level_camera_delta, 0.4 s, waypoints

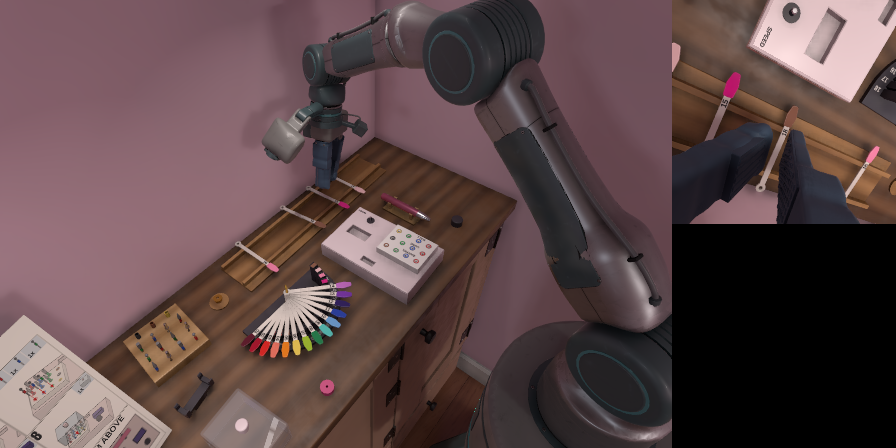R -64 646 738, -10 97 -23, -45 -25 -86, 11. Camera 768, -4 73 69, 100 6 0

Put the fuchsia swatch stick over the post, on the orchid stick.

R493565571504519501500
